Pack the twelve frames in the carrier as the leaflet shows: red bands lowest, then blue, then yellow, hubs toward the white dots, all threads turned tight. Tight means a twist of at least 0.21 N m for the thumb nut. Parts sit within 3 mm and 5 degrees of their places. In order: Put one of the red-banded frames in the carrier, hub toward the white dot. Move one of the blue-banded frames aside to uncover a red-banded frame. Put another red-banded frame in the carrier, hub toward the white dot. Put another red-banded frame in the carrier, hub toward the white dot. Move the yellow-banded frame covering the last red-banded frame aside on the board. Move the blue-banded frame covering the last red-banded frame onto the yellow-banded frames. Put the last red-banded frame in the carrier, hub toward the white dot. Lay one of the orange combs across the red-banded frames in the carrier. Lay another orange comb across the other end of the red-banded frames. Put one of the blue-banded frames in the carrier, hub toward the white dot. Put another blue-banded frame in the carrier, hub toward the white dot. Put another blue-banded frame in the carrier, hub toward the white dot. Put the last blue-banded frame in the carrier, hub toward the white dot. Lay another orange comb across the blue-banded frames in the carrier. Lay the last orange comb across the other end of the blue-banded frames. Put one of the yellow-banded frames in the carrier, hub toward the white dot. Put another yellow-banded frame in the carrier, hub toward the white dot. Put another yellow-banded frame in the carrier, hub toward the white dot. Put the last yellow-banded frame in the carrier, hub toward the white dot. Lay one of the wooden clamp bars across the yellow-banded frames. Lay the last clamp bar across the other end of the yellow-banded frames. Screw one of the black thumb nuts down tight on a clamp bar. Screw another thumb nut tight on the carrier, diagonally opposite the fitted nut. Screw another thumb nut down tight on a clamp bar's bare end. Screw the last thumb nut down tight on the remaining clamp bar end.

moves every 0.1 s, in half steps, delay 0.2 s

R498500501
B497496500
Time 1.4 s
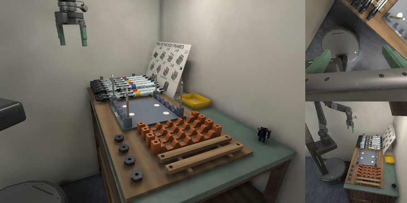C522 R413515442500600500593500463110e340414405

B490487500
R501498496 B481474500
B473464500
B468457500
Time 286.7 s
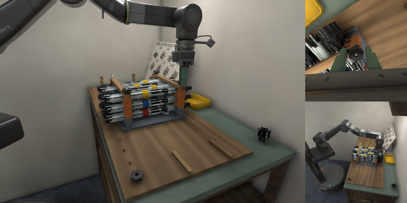C522 R528548407500600500522500403039e438470394

R498498499500386500500
R498498499500386500500
R498498499499384498500
R498498499499384498500
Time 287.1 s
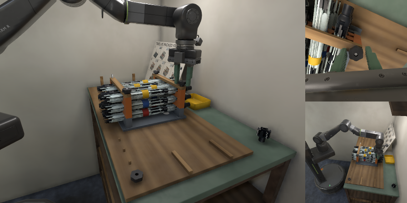C522 R528548407500600500589500454039e438470394

R496496499500386500500
R498498499500386500500
R498498499500384500500
R498498499500384500500
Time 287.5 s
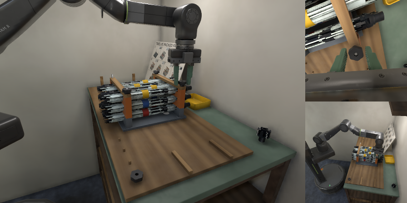C522 R528548407500600500592500539039e438470394

R498498499501398498500
R498498499501422498500
R498496499500450500461
R498498499500478500500
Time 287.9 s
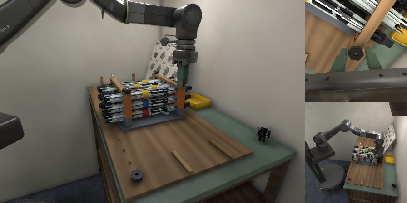C522 R528548407500600501536499593039e438469394

hold
hold
hold
hold
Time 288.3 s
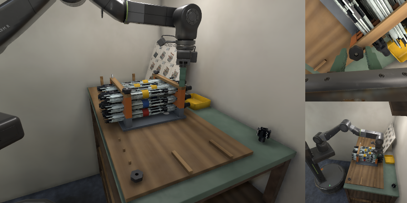C522 R528548407500600501521499598030e438470394

R498498499500514500500
R498498499500536500500
R498498499500566500500
R498498499500594500500
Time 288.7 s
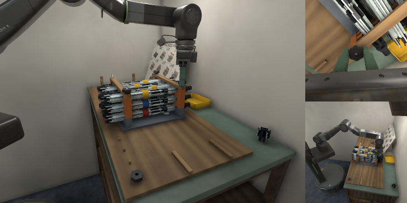C522 R528548407500600501529499596030e438470394

R498498499500608500500
R498498499500614500500
R498498499500616500500
R498498499501616502500
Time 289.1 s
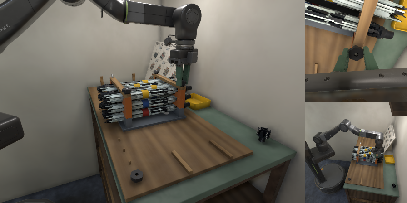C522 R528548407501600500584499554030e437469394

R498498499501614502500
R498498499500614500500
R498498499500616500500
R498498499501616502500
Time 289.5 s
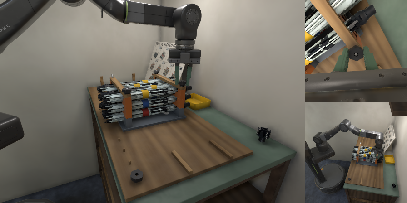C522 R528548407500600500595500470030e438469394

R498498499501616502500
R498498499500616500500
R498498499500614500500
R498498499500614500500
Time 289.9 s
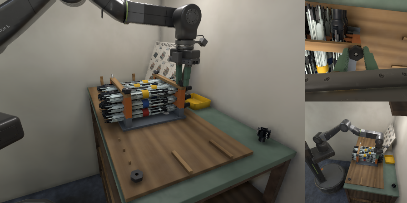C522 R528548407500600500538500407030e438470394

R498498499500616500500
R498498499502616499500
R498498499500616500500
R498498499500616500500
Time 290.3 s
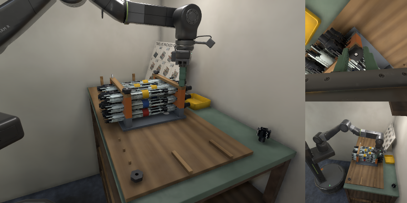C522 R528548407500600500453500412030e438470394

R498498499500614500500
R498498499500614500500
R498498499500616500500
R498498499500616500500
